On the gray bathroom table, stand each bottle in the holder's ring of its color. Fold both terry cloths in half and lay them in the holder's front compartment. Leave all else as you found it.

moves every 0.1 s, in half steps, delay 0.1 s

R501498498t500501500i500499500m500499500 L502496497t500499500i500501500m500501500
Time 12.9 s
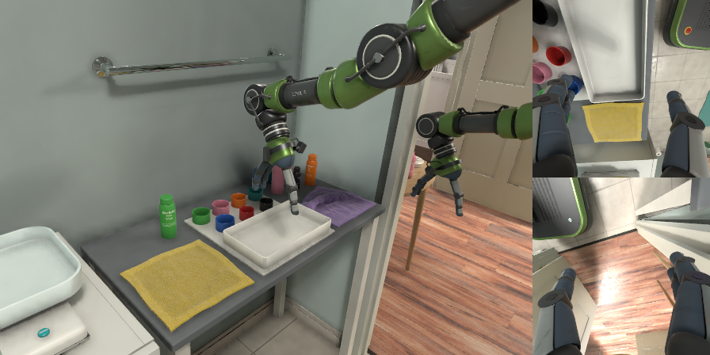C524 R637628508500600500442500581126t500425646i512574647m488574647e673539458 L511605458500600500558500419126t500575645i512426647m488426647e556514415

R500498497500504500500t500509500i500491500m500491500 L504496498500496500500t500491500i500509500m500509500
R497496498500512503500t500512500i500488500m500488500 L503496500502490501500t500488500i500512500m500512500
R492494497499522504500t500511499i500489499m500489499 L502494501502482501500t500489500i500511500m500511500
R491490496501532506500t500510499i500490499m500490499 L500492503502472501500t500489500i500511500m500511500
R486486495501540506500t500511500i500489500m500489500 L499490504503466502500t500489500i500511500m500511500
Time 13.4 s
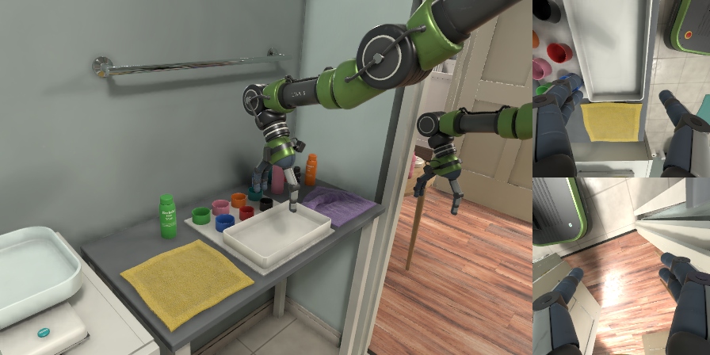C524 R636627508499600500449499586105t500438646i512560647m488560647e674539457 L511605458500600500564501423106t500562646i512439647m488439647e556515414

R487484493500542507500t500512500i500488500m500488500 L498492506503462502500t500489500i500511500m500511500
R487482493500544507500t500512500i500488500m500488500 L498492506504460501500t500489500i500511500m500511500
R487478493500544507500t500512500i500488500m500488500 L497492508503460500500t500489500i500511500m500511500
R485474494501544506500t500512500i500488500m500488500 L497492508502460501500t500489500i500511500m500511500
R485470494503544507500t500504500i500497500m500497500 L497492508502460501500t500497500i500502500m500502500
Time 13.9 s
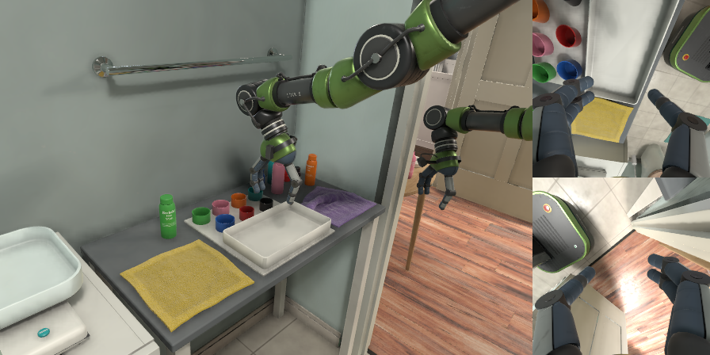C524 R632624507494600502480497598070t500456645i512543647m488543647e677541455 L510603460498600502584502445072t500545646i512456647m488456647e554514413

R485466494503544507500t500512498i500491499m500491499 L498490506502460501500t500488498i500509499m500509499
R485462494501544508500t500502500i500499500m500499500 L499488504502460501500t500497500i500502500m500502500
R485456494501544506500t500510499i500491499m500491499 L500486503502460501500t500489498i500509499m500509499
R486452492501544506500t500499501i500499501m500499501 L502484504503460502500t500503500i500499500m500499500
R486444492501544506500 L503484502504460501500i500499500m500499500
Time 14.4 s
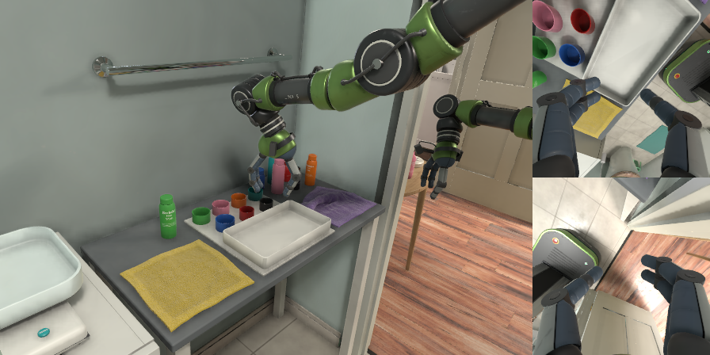C524 R629616506491599506514496599050t500467645i512534646m488534646e681543449 L509601462497600502596504474052t500534645i512465646m488465646e554516410

R487438491503544507500 L503482502504462501500t500505501
R487430493503544507500t500498500i500501500m500501500 L503480500503462500500
R487426491501544506500 L505476496502460501500
R487422493502544504500 L507472493502460501500
R487422491502544504500 L510468493503460502500
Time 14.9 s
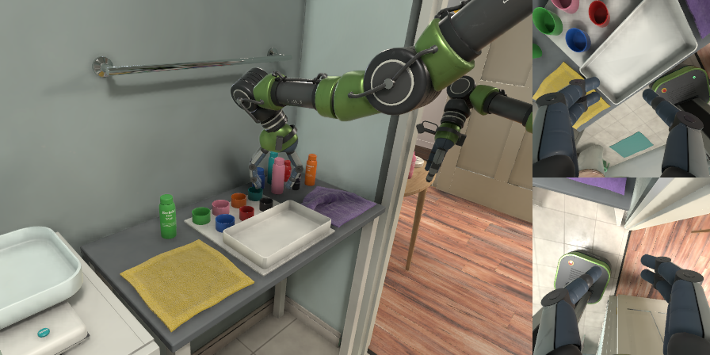C524 R625601505490599510546496588054t500464645i512535647m488535647e686545442 L509597462495600503600505504060t500539646i512463646m488463646e558522405

R488424489502544504500 L511464491503460502500
R489430487499546504500 L513462489504460501500
R490434490501546506500 L515460486504460501500
R490440490502544504500 L516458484504460501500
R490446490503544502500 L517456483503460502500
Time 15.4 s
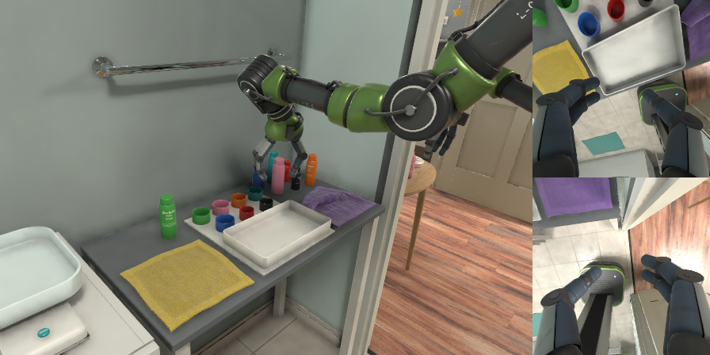C524 R622585503491599515574496567055t500463645i512535647m488535647e688546437 L512589460493600504594505534060t500539646i512463646m488463646e565530397

R490452490503544502500 L517454483503462502500
R490458490503544502500 L517454483503462502500
R490462490503544502500 L516454484503462502500
R487464491504544501500 L516456484503460502500
R490468490504544501500 L516458484502460501500
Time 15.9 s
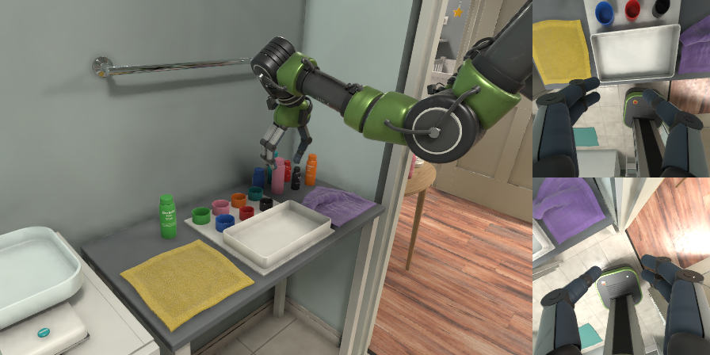C524 R620575501496598519592496538055t500463645i512535647m488535647e690546434 L515579457490599504579505561060t500539646i512463646m488463646e572536391

R490472490504544501500 L515458486502460501500
R490476490504544501500 L515458486503460502500
R490478490504544501500 L514460488503462502500
R489480492506544499500 L514462488502462504500
R491484491506538499500 L513468489500468503500
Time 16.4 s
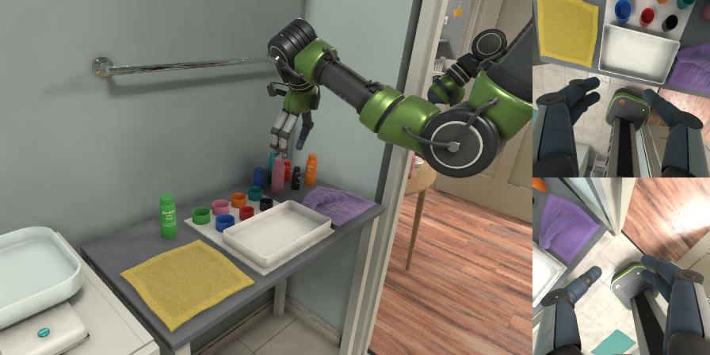C524 R617569500503597523600496505055t500463645i512535647m488535647e691546432 L518570454488599502557505582060t500539646i512463646m488463646e578540386

R492488494503528500500 L510474493500476503500
R496494495502518501500 L506484495500486500500
L505492496500492500500
R501498498
L501498498
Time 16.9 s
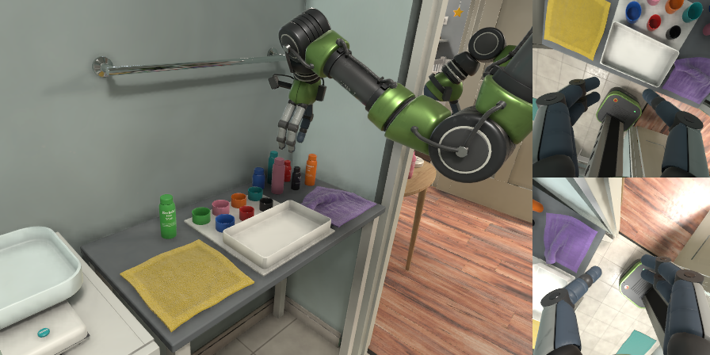C524 R616568499507597523599495487055t500463645i512535647m488535647e690546432 L519566453487599501544505590060t500539646i512463646m488463646e580541384

hold
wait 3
R504500498 L504496498
hold
hold
hold
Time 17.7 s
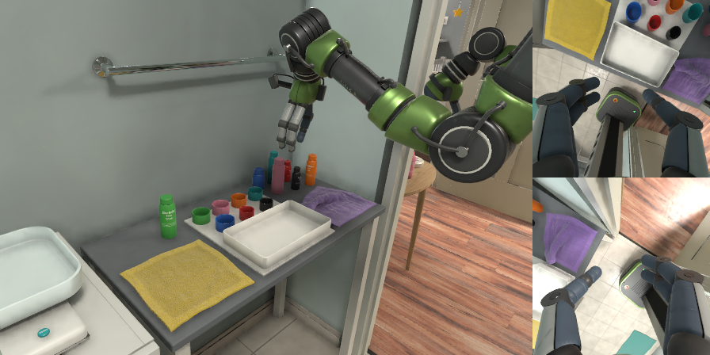C524 R616568499507597523599495488055t500463645i512535647m488535647e690546432 L519566452487599501544505590060t500539646i512463646m488463646e580541384

hold
B502503500
B507511501
B514522501
R494498498500500497500 B521532501
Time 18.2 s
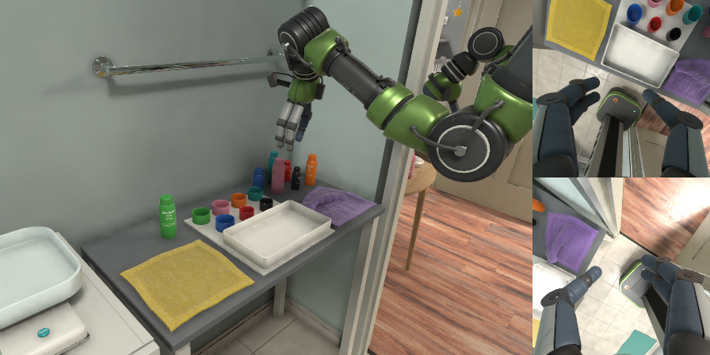C524 R614568499507597523599496488055t500463645i512535647m488535647e688546432 L517565452486599500544506590060t500539646i512463646m488463646e578541384

B527541502
B531548503
B534552503
B535554503
B535554503
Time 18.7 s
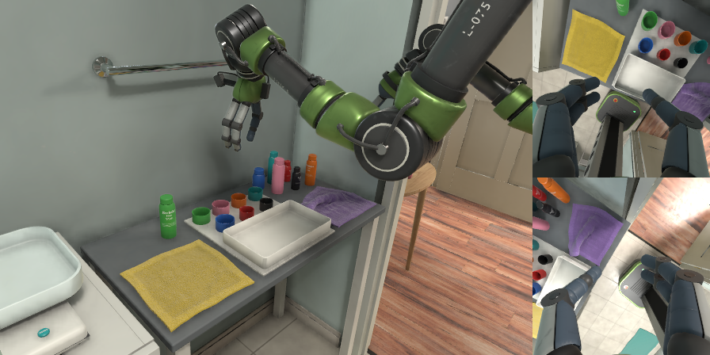C524 R583568497508597523599494489055t500463645i512535647m488535647e661546431 L486566450487599500543505590060t500539646i512463646m488463646e552541382

B533552502
B530547502
R504500498 B525540502
B520531502
B514521501
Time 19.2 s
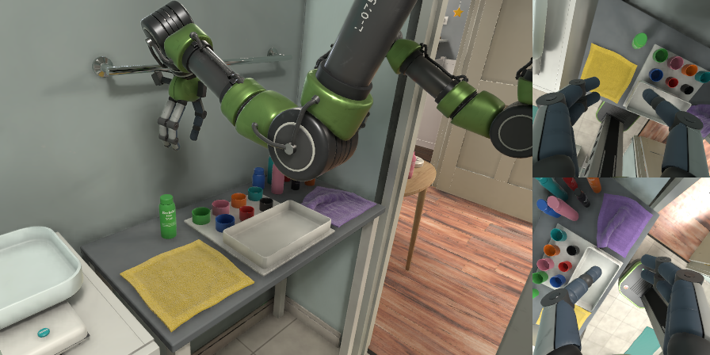C524 R552568494508597523599494489055t500463645i512535647m488535647e630546429 L456567446487599500542505591060t500539646i512463646m488463646e521541379

B507510501
hold
hold
hold
hold
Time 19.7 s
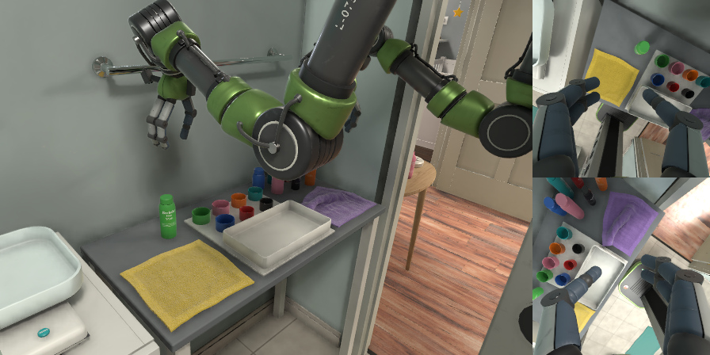C524 R548568494508597523599495490055t500463645i512535647m488535647e623546429 L453566446487599500542505591060t500539646i512463646m488463646e515541379

hold
hold
hold
hold
hold
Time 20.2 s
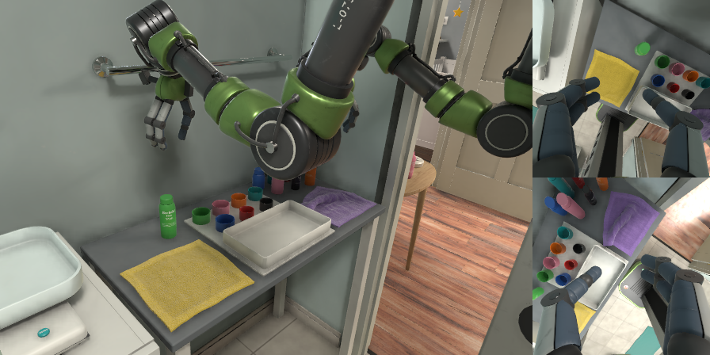C524 R547568494508597523599494490055t500463645i512535647m488535647e623546429 L451566446487599500542505591060t500539646i512463646m488463646e514541379

hold
R503508500e498508503 L501508498e499508502
R500520500e498522503 L500520500e498520503
R500536500e498538503 L500536500e499536502
R500548500e499546502 L500548500e499546502
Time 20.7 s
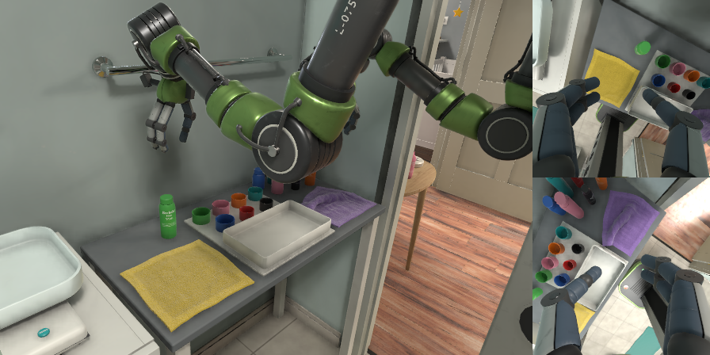C524 R548570494508597523599495490055t500463645i512535647m488535647e623548429 L452568446487599500542505591060t500539646i512463646m488463646e514542379

R501560498e501550498 L503560500e501552498
R504562498e502552497 L504560498e501552498
R504556498e501552498 L504556498e500552500
R503550500e499552502 L501550498e499550502
R501548498e498550503 L501548498e499550502
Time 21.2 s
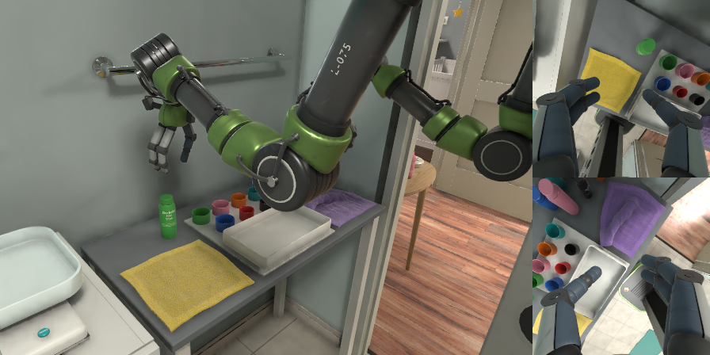C524 R548583494508597523599495490055t500463645i512535647m488535647e623558429 L452581446487599500542505591060t500539646i512463646m488463646e515553379

R501550498e499550502 L501548498e499550502
R501550498e499550502 L501548498e499550502
R501548498e499550502 L503548500e499550502
R501546498e498550503 L503546500e498550503
R503548500e499550502 L503548500e499550502
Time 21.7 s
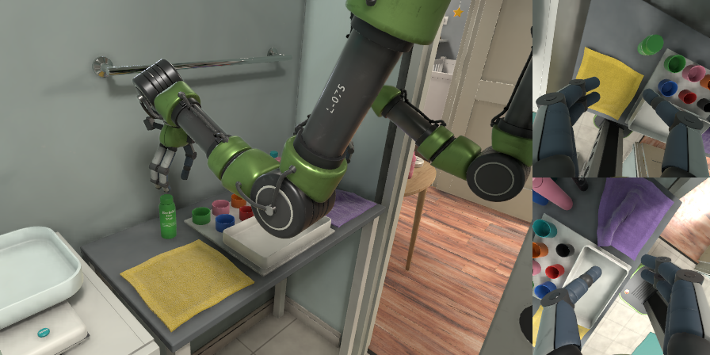C524 R547595494508597523599495490055t500463645i512535647m488535647e623572429 L452594446487599500542505591060t500539646i512463646m488463646e515567379

R503548500e499550502 L501546498e499550502
R503548500e499550502 L501546498e499550502
R501544498e496550502 L501544498e496550502
R501536498e494550505 L501536498e495548504
R501522498e495534504 L503522500e495532504
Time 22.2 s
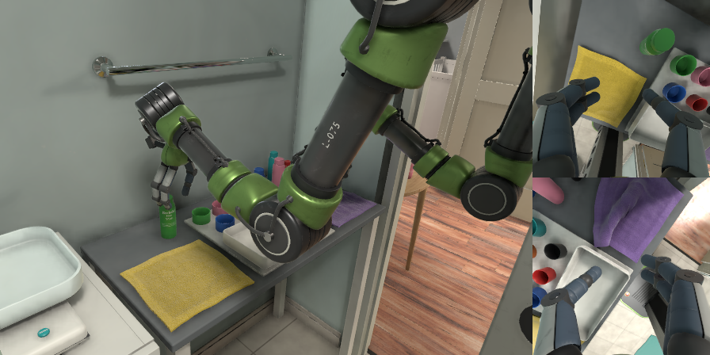C524 R548605494508597523599495490055t500463645i512535647m488535647e623581429 L452603446487599500542505591060t500539646i512463646m488463646e515576379

hold
hold
L501500498
L501500498
hold
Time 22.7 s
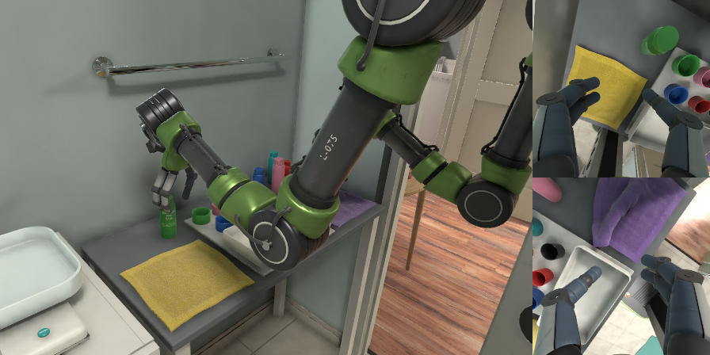C524 R548607494508597523599495490055t500463645i512535647m488535647e623585429 L452605446487599500542505591060t500539646i512463646m488463646e514580379

hold
R501498523 L494498515i500499500m500499500
R500498549 L484494533
R497496584 L470492562
R495496610 L459490581
R494494629 L456492589
